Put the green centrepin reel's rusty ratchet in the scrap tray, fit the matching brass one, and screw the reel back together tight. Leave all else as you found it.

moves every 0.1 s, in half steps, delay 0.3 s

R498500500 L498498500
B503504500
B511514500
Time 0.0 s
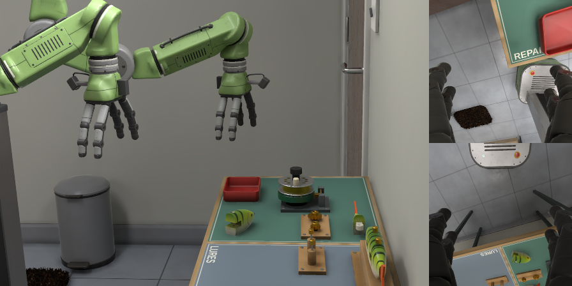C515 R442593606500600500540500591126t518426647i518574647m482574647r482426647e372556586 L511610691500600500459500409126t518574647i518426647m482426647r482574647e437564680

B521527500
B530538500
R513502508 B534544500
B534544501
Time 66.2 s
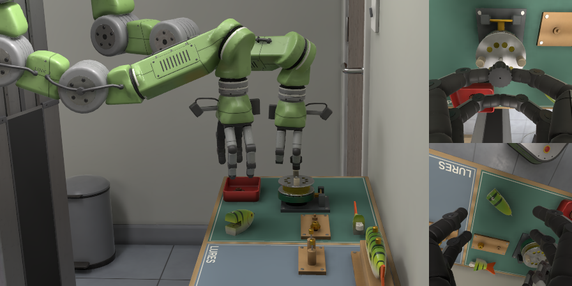C515 R508606597500600500482500598086t519449646i518551646m482551647r482449647e433562600 L538617630493600501487500401021t519517631i518481630m482495629r482506630e476549668

L498512502
L498510502
hold
L498500500
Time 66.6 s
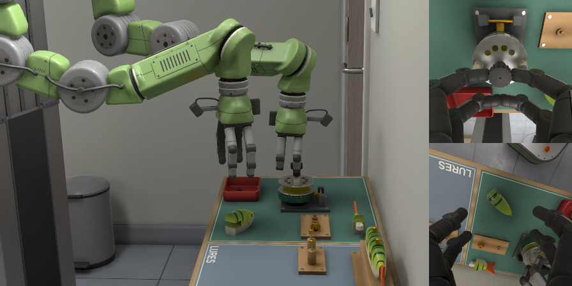C515 R508606597500600500482500598086t519449646i518551646m482551647r482449647e433562600 L538621630493600501487500401021t519517631i518481630m482495629r482506630e476550668

hold
hold
hold
L501498508500548500500
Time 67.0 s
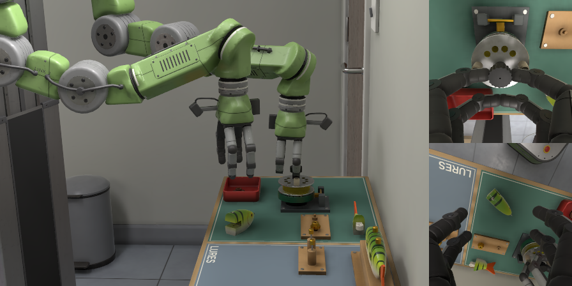C515 R508606597500600500482500598086t519449646i518551646m482551647r482449647e433562600 L538622630493600501486500401021t519517631i518481630m482495629r482506630e476551668

L504498515500598500500
L509498518500626500500
L512498516500630500500e502524500
Re500492500 L514498512500628500500e502528500
L517498509500628500500
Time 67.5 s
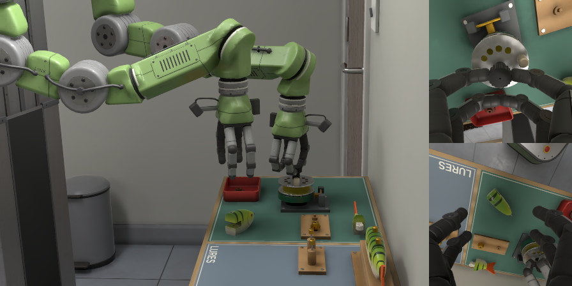C515 R508605597500600500482500598086t519449646i518551646m482551647r482449647e433562600 L539622633494600504437500422021t519517631i518481631m482495629r482506630e476553668

L518498503500628500500
L518498499500628498500
L517498495500628498500
L516498490500628500500
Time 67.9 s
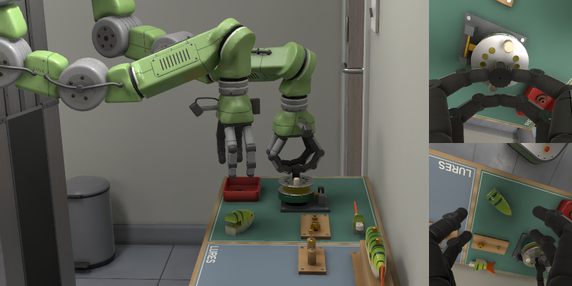C515 R508605597500600500482500598086t519449646i518551646m482551647r482449647e433561600 L542622635499600507401500489021t519517631i518481630m482495629r482506630e476557669

L512498486500628500500
L509498483500628500500
L505498481500628500500
L501498480500626500500
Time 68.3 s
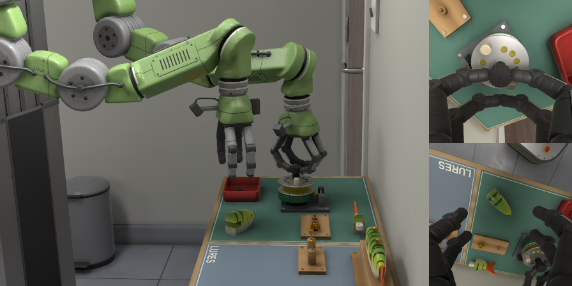C515 R508606597500600500482500598086t519449646i518551646m482551647r482449647e433561600 L546622633505600504438500579021t519517631i518481631m482495629r482506630e476561669

L495498481500626500500
L491498480500628500500i501512494
L487498482500628500500
L484498485498628500500
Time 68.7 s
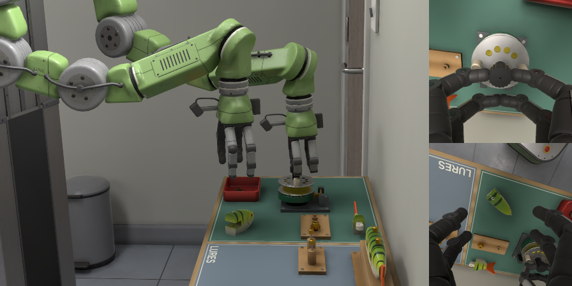C515 R508606598500600500482500598086t519449646i518551646m482551647r482449647e433561600 L548622629507600499511500599021t519518631i518481631m482495629r482506630e476563668

L482498489498628500500
L479498493500628500500
L478498498500628498500
L477498502500626500500
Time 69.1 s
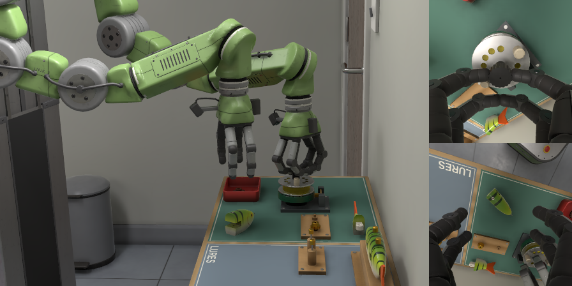C515 R508606597500600500482500598086t519449646i518551646m482551647r482449647e433561600 L545622626503600493590500543021t519518631i518481630m482495629r482506630e476565668

L479498507500626500500
L480498511500628500500t500494497i501509495m500507496r500493496
L484498514500628500500t500498499i500503499m500502499r500497499
L487498516500620500500t500501500i500499500m500499500r500501500
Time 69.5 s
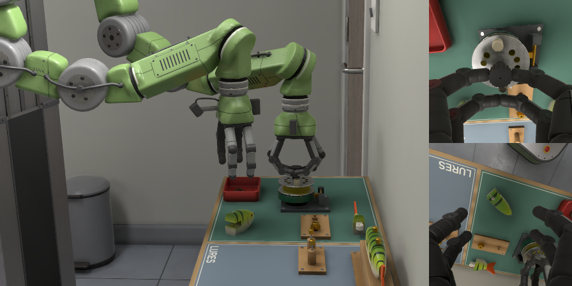C515 R508606597500600500482500598086t519449646i518551646m482551647r482449647e433561600 L541622625497600494590500456021t519518631i518481630m482495629r482506630e476567668

L492498511500576500500t500501500i500499500m500499500r500501500
L495498505500530500500t500502500i500499500m500499500r500502500
L498498502t500502500i500498500m500498500r500502500
Lt500505500i500494500m500493500r500507500
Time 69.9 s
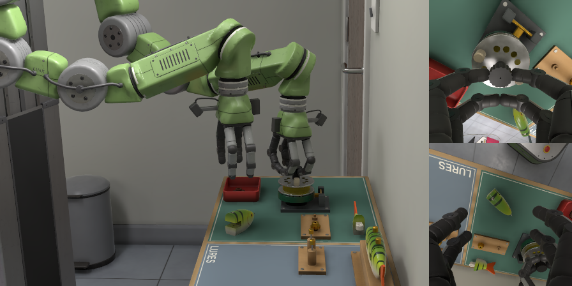C515 R508605597500600500482500598086t519449646i518551646m482551647r482449647e433561600 L538622628493600497537500407024t519519631i518480631m482493630r482507630e476568668

Lt500506499i500493499m500486500r500514500
L498498500500498500500t500503499i500496499
Re502498500 L501498496500464500500t499499500i500501500m500491501e504508499
L506498489500416500500t499497500i500503500
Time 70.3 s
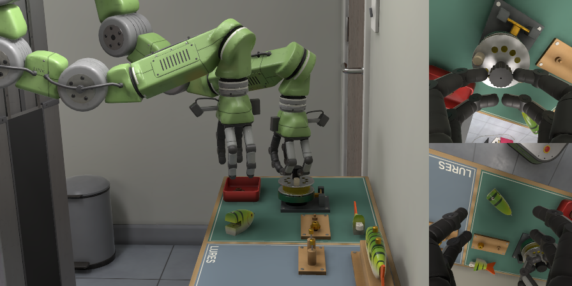C515 R508606597500600500482500598086t519449646i518551646m482551647r482449647e433561600 L538622628493600498532500405034t519524631i518475631m482486630r482514630e476568668

L510500487500384500500i500504500r500502500
L512498488500374500500t500499500
L513498492500372500500
L515498494500372498500
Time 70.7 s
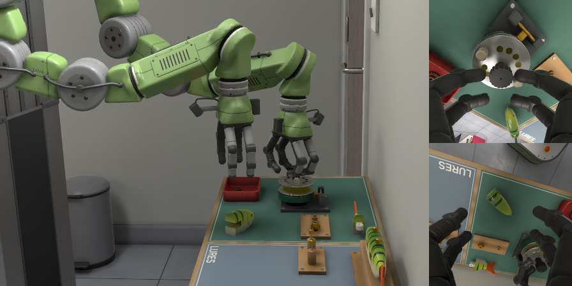C515 R508605597500600500482500598086t519449646i518551646m482551647r482449647e433561600 L539622627494600495564500423032t518523631i518475630m482478630r482522630e476569668

L516498501500374498500
L515498505500374500500
L515498508500372500500
L515500510500372500500
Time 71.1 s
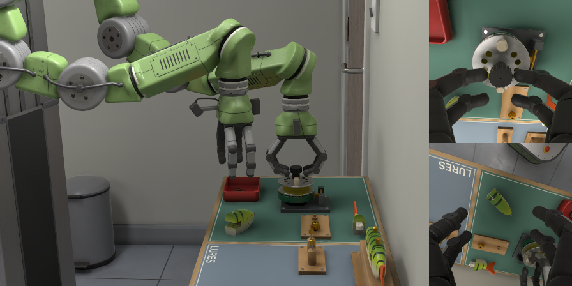C515 R508605597500600500482500598086t519449646i518551646m482551647r482449647e433561600 L543622625500600493600500502029t518523631i518477630m482478631r482523630e476567668

L510500514500372500500
L507498517500374500500
L503498519500374500500
L499498520500374500500
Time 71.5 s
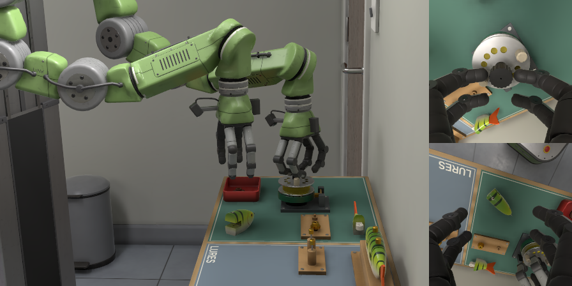C515 R508606597500600500482500598086t519449646i518551646m482551647r482449647e433561600 L547622627505600496561500580029t518523631i518477630m482478631r482523630e476565668

L493498519500372500500
L491498517500372500500
L486498514500372500500
L484498514500372500500
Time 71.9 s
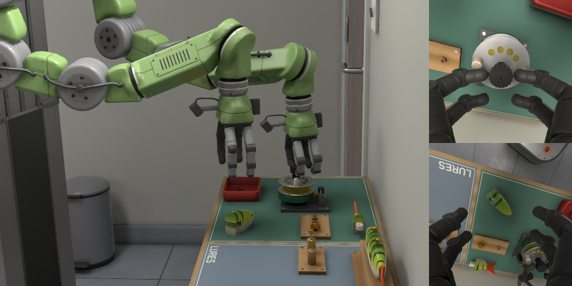C515 R508606597500600500482500598086t519449646i518551646m482551647r482449647e433561600 L547622631506600502465500594029t518523631i518477630m482478631r482523630e476561668

L480498509500374500500
L481498505500372500500
L480500501502372500500
L478500496500372500500t500499500m500501500r500499500
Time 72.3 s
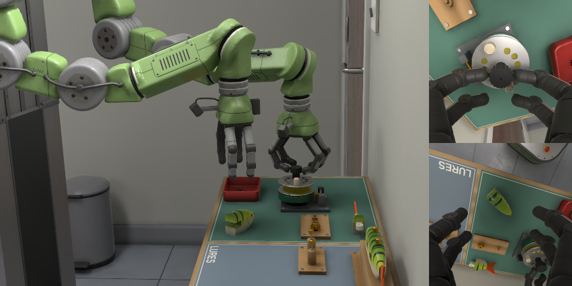C515 R508606597500600500482500598086t519449646i518551646m482551647r482449647e433561600 L545622634503600506409500542029t518523631i518477630m482478631r482523630e476558669

L481498493500372500500t500498499i500502499m500503499r500498499
L482498489500372500500t500499500i500500501m500501500r500500501
L486496486500374500500t500496500i500504500m500505500r500495500
L488498484500374500500t500496500i500504500
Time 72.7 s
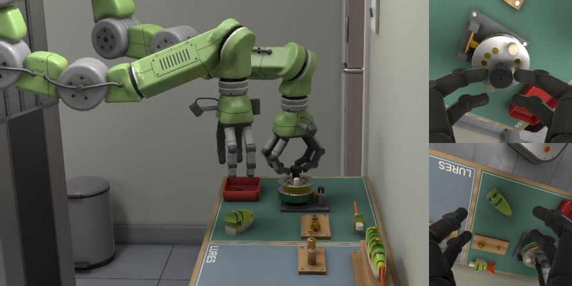C515 R508606597500600500482500598086t519449646i518551646m482551647r482449647e433561600 L541623634497600506411500455029t518522631i518477630m482478631r482522630e476553668

L494498489500408500500t500496500i500505500m500505500r500495500
L497498495500456500500t500502500i500499500m500505500r500495500
Lm500505500r500495500
Lm500505500r500495500
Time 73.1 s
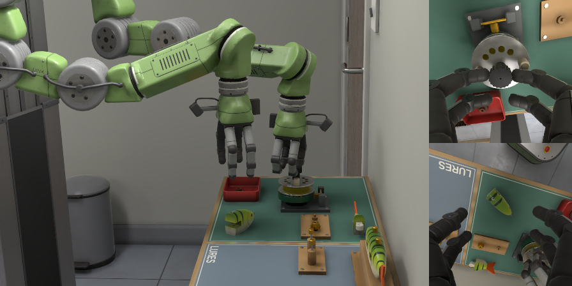C515 R508606597500600500482500598086t519449646i518551646m482551647r482449647e433561600 L538622631493600501478500403024t518519631i518480631m482482630r482518630e476548668

L498500502500502500500m500504500r500495500
L499500506500536500500t500495498i500506498m500504498r500496498
L502498512500584500500t500491496i500512495m500508495r500492495
L506498515500616500500t500488495i500516492m500512492r500488492
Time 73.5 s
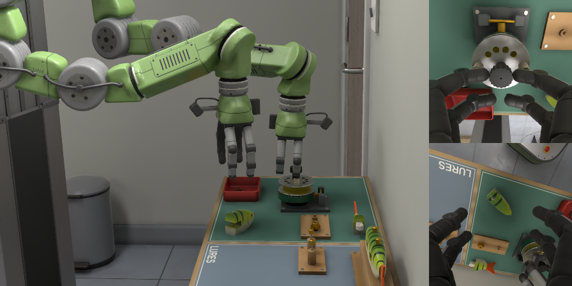C515 R508606597500600500482500598086t519449646i518551646m482551647r482449647e433561600 L538622630493600501487500401027t518522631i518479631m482488630r482513630e476547668

L510498516500626500500r500491494
L512498512500628500500t500489495i500515493m500509496r500492496
L515498510500628498500
L515498505500628498500
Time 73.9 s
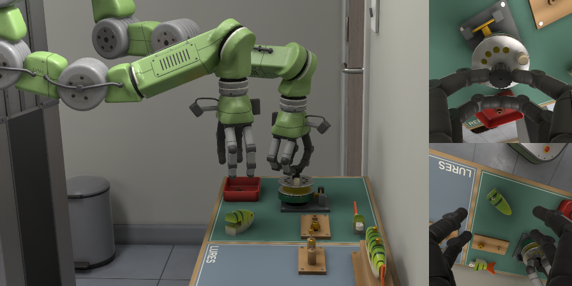C515 R508606597500600500482500598086t519449646i518551646m482551647r482449647e433561600 L539623633494600505434500425021t518518630i518482630m482494627r482506627e476549668

L518498501500628500500
L517498497500628500500
L515498492500628500500
L514500488500628500500
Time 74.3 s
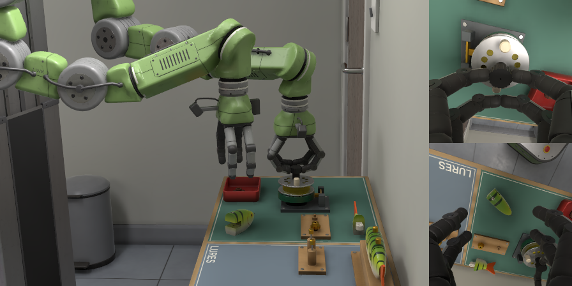C515 R508605597500600500482500598086t519449646i518551646m482551647r482449647e433561600 L543623634501600507401500516020t518518630i518482630m482495628r482507628e476554668

L510500485500628500500
L507498483500628500500
L503498482500628500500
L499498482500628500500
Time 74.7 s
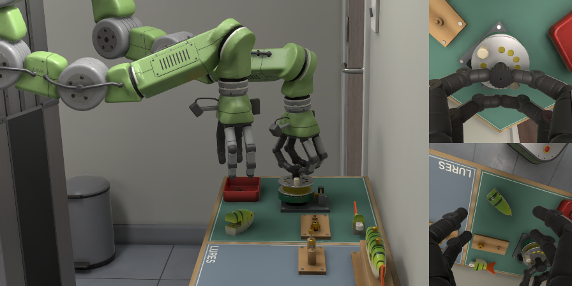C515 R508605597500600500482500598086t519449646i518551646m482551647r482449647e433561600 L546623633506600504442500581020t518518630i518482630m482495628r482507628e476557668

L495498481500626500500
L489500482500628500500
L486500484500628500500
L482500487500628500500
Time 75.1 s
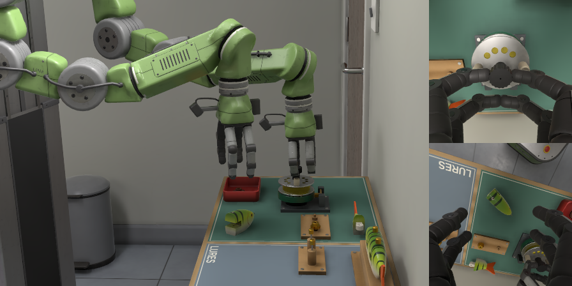C515 R508606597500600500482500598086t519449646i518551646m482551647r482449647e433561600 L547623628506600498537500593020t518518630i518482630m482495628r482507628e476560668

L479500491500628500500
L478500496500628500500
L478500500500628502500
L479498505500628500500
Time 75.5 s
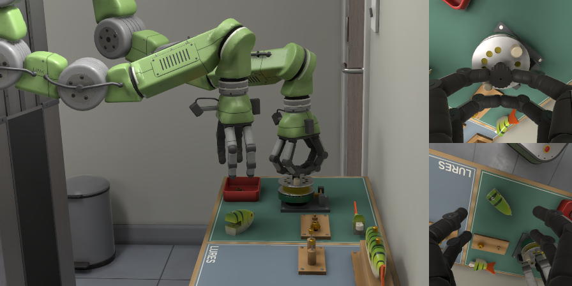C515 R508606597500600500482500598086t519449646i518551646m482551647r482449647e433561600 L545623626503600494592500539020t518518630i518482630m482495628r482507628e476562668

L480500509500626500500t500490495i500514493m500507495
L482500511500626500500t500496498i500507497m500503498r500496498
L485500516500624500500t500501500i500501500m500500501r500500501
L490500513500592500500t500501500i500499500m500499500r500501500
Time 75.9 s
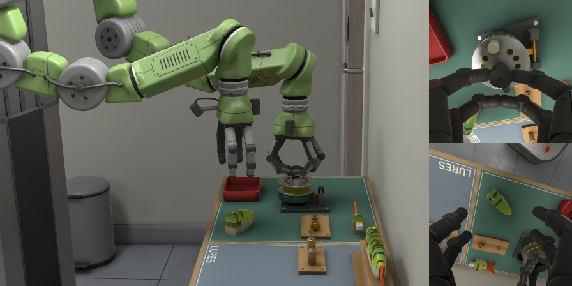C515 R508606597500600500482500598086t519449646i518551646m482551647r482449647e433561600 L540623626496600494582500442020t518518630i518482630m482495628r482507628e476565668

L495500507500544500500t500501500i500498500m500498500r500502500
L496500501t500502500i500498500m500498500r500503500
L498498500t500504500i500496500m500496500r500504500
Lt500506500i500494500m500487501r500512501
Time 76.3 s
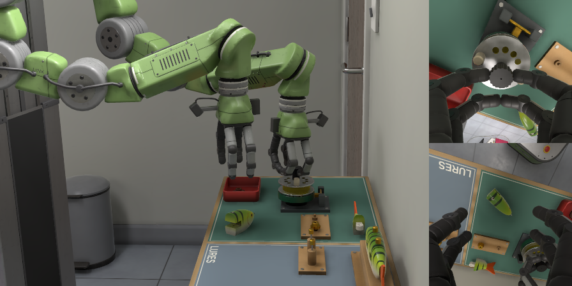C515 R508606597500600500482500598086t519449646i518551646m482551647r482449647e433561600 L538623628494600498533500406024t518520631i518480630m482493629r482508628e475566668

L498498500500500500500t500503500i500496500m500487502r500511502
L498498498500482500500t500499500i500499500m500490502r500509502
L503498492500436500500i500503500m500495501e504498499
L508498487500394500500e504496499
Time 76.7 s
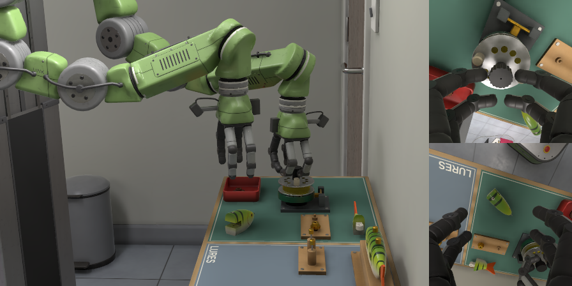C515 R508606597500600500482500598086t519449646i518551646m482551647r482449647e433561600 L538623628493600498532500405033t518525631i518476630m482486629r482516629e476566668

L512498486500376500500i500502500m500498500
L514498490500372500500m500499500r500501500
L515498494500372500500
L516498499500372500500
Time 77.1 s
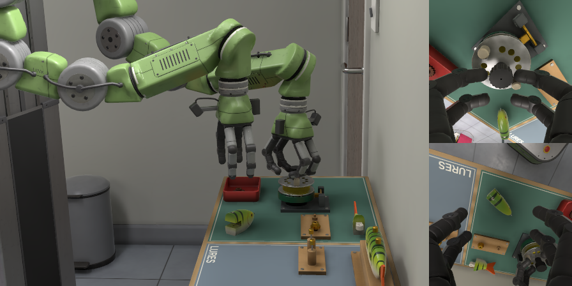C515 R508605597500600500482500598086t519449646i518551646m482551647r482449647e433561600 L540623626495600495574500432030t518523631i518477630m482478630r482522630e476566668

L518498503500374498500
L515498507500374498500
L513498510500374500500
L510498512500372500500
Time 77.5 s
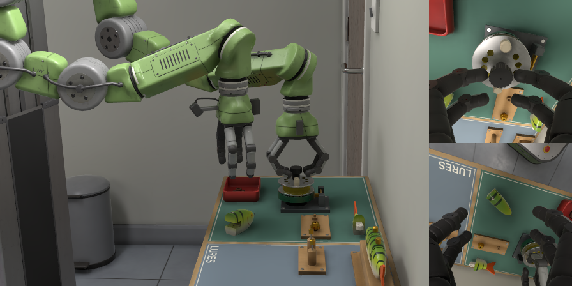C515 R508605597500600500482500598086t519449646i518551646m482551647r482449647e433561600 L543623625501600493599500516029t518523631i518477630m482478630r482522631e476563668

L508498515500372500500
L505498519500374500500
L501498520500372500500
L497498520500372500500
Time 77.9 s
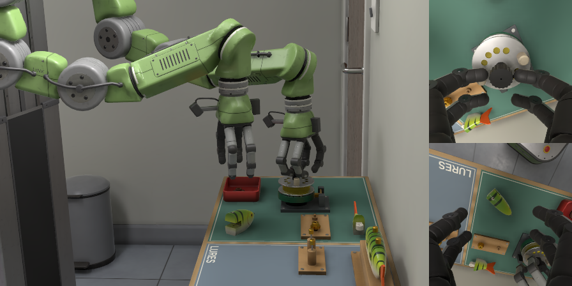C515 R508606597500600500482500598086t519449646i518551646m482551647r482449647e433561600 L547623628506600497540500592029t518523631i518477630m482478630r482522631e476560668

L491498517500372500500e502490498
L487498516500374500500
L484498514500374500500
L482498511502372500500
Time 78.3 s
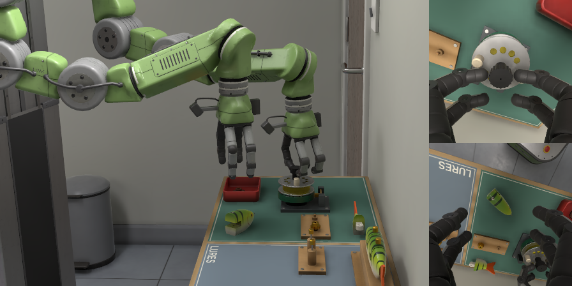C515 R508606597500600500482500598086t519449646i518551646m482551647r482449647e433561600 L547623632506600502463500593029t518523631i518477630m482478630r482522631e476558668

L481498507502372500500
L479498503500372500500
L480498499500374500500
L481498495500374500500t500499500i500501500m500501500r500499500e502494498
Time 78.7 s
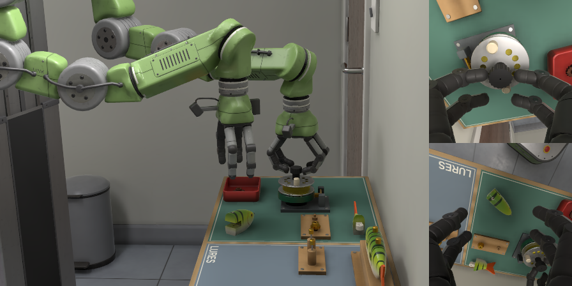C515 R508606597500600500482500598086t519449646i518551646m482551647r482449647e433561600 L544623634502600507404500529029t518523631i518477630m482478630r482522631e476555668

L484498489500372498500e502502498
L484500487500372500500t500495500i500504500m500504500r500496500e500504498
L488498484500372500500i500505500m500505500r500495500e502494498
L490498486500392500500t500496500i500505500m500505500r500495500e502504498
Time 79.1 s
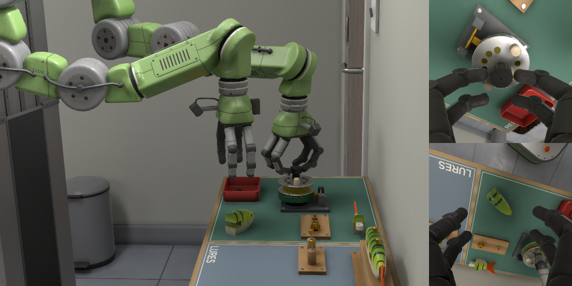C515 R508606597500600500482500598086t519449646i518551646m482551647r482449647e433561600 L540623634496600506418500443029t518522631i518478630m482478630r482522631e476551668

Re502500500 L493498491500436500500t500502500i500499500m500505500r500495500e502508498
Lm500505500r500495500
Li500500499m500505500r500495500
Lm500505500r500495500
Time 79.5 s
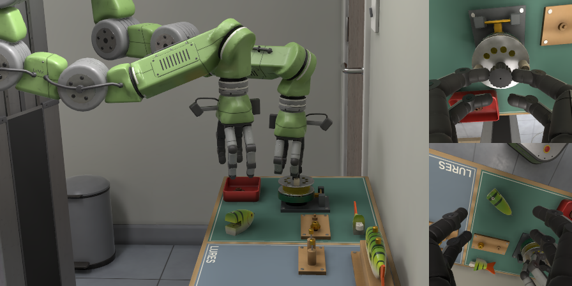C515 R508606597500600500482500598086t519449646i518551646m482551647r482449647e433561600 L538623631493600501484500401024t518520631i518480631m482483630r482517631e476551668

L498498502500506500500t500495498i500506498m500504498r500496498
L501498508500546500500t500491496i500511495m500507495r500492495
L504498513500592500500t500489495i500515492m500510492r500489492
L508498515500620498500i500514493m500508495
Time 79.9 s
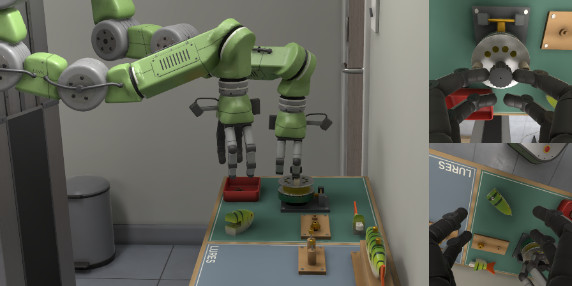C515 R508605597500600500482500598086t519449646i518551646m482551647r482449647e433561600 L538623630493600501487500401026t518521631i518479631m482489630r482511631e476552668

L512496514500626498500t500489496i500516493m500508497r500492497
L514496512500628500500
L517498509500628500500r500492496
L518498503500628500500t501489494m500508495
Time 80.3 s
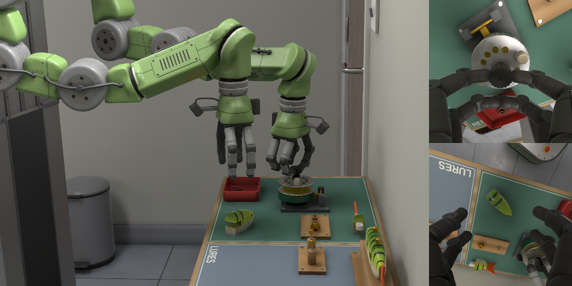C515 R508606597500600500482500598086t519449646i518551646m482551647r482449647e433561600 L539623633495600505430500428021t518518630i518481630m482493626r482506626e476554668

L516498499500626500500
L517498495500628500500
L516498490500628500500
L512498486500628500500
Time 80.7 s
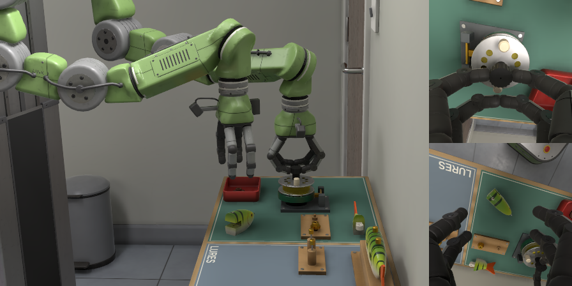C515 R508605597500600500482500598086t519449646i518551646m482551647r482449647e433561600 L544623634501600507402500521021t519518631i518481631m482494628r482506628e476559669

L509498483500628500500
L505498481500628500500
L501498480500626500500
L495498481498626500500
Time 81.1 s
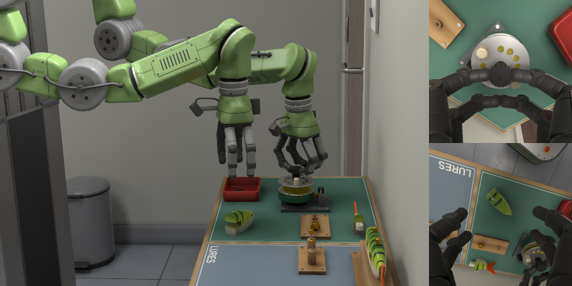C515 R508606597500600500482500598086t519449646i518551646m482551647r482449647e433561600 L547623632505600504446499584021t519518631i518481631m482494628r482506628e476561668

L491498480498626500500
L486498484500628500500
L484498485500628500500
L482498489500628500500
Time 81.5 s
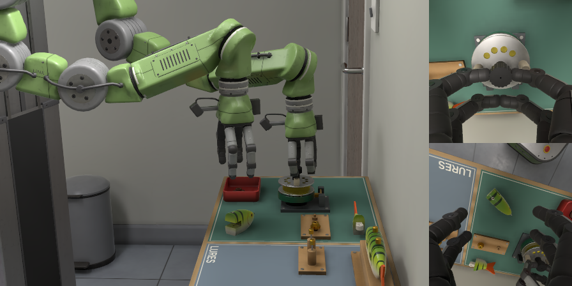C515 R508606597500600500482500598086t519449646i518551646m482551647r482449647e433561600 L547623628506600498531500595021t519518631i518481631m482494628r482506628e476564668

L479498493500628500500
L478498498500628500500
L477498502500628500500
L479498507500626500500
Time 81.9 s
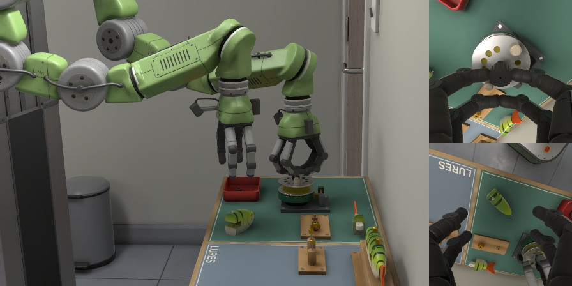C515 R508606597500600500482500598086t519449646i518551646m482551647r482449647e433561600 L545623625502600493594500535020t519518631i518481631m482494628r482506628e476566668

L480498509500626500500t499492496i501513494m500507496r500494496
L484498514500626500500t500497499i500505498m500503499r500497499
L487498516500622500500t500501500i500500501m500499500r500501500
L492498511500582500500i500499500
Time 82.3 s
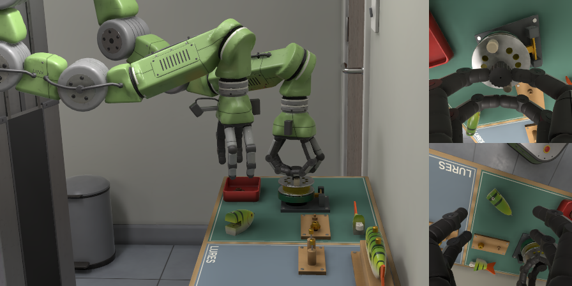C515 R508606597500600500482500598086t519449646i518551646m482551647r482449647e433561600 L540623626496600494586500448021t519518631i518481631m482494628r482506628e476568668

L495500505500536500500t500501500i500498500m500498500r500502500
Lt500502499i500498499m500498500r500502500
Lt500505499i500495499m500494500r500506500
Lt500506499i500494499m500488501r500513501
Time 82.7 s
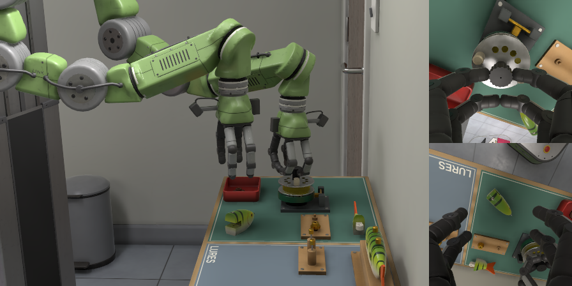C515 R508605597500600500482500598086t519449646i518551646m482551647r482449647e433561600 L538623628493600498532500405024t519520631i518480632m482492628r482507628e476569668

L498498500500498500500t500502500i500497500m500488502r500512502
L501498496500464500500t499499500i500501500r500509502
L506496489500416500500t499497500i500503500
L510498487500382500500m500498501
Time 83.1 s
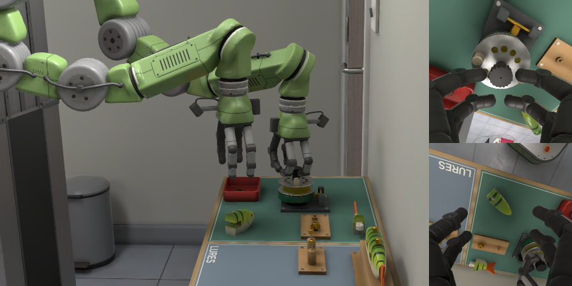C515 R508606597500600500482500598086t519449646i518551646m482551647r482449647e433561600 L538623628493600498531500405034t519525630i518475631m482484629r482516629e476569668

L512498488500374500500
L513498492500372500500
L515498494500372498500
L516498501500374498500
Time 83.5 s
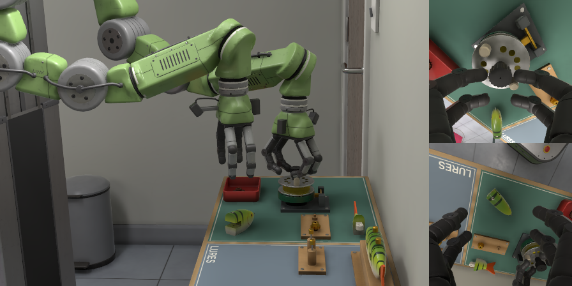C515 R508606597500600500482500598086t519449646i518551646m482551647r482449647e433561600 L540623626495600495579500439030t518523630i518477630m482478630r482522630e476568668

L517498505500374500500
L515498508500372500500
L515500510500372500500
L510500514500374498500
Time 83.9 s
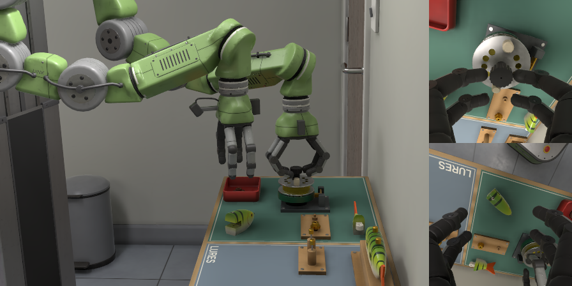C515 R508605597500600500482500598086t519449646i518551646m482551647r482449647e433561600 L544623626502600494594500535029t518522630i518477630m482478630r482522630e476565668

L507498517500374498500
L501498518500372500500e502492500
L499498520500372500500
L495498519500372500500
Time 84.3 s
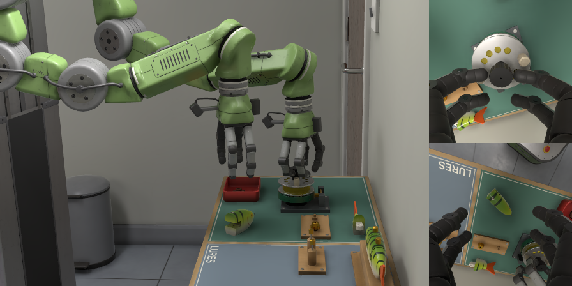C515 R508606597500600500482500598086t519449646i518551646m482551647r482449647e433561600 L547623628507600498531500595029t518522630i518477630m482478630r482522630e476562668

L491498517500374500500
L485498516500374500500
L484498514500372498500
L482498509500372498500
